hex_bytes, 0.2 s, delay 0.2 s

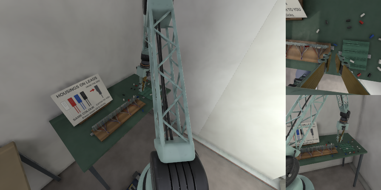R -13 682 903, -13 99 -4, 67 11 73, 19. Camera 820, 0 65 76, 100 0 0

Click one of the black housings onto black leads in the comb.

7359B07E777290883CE43
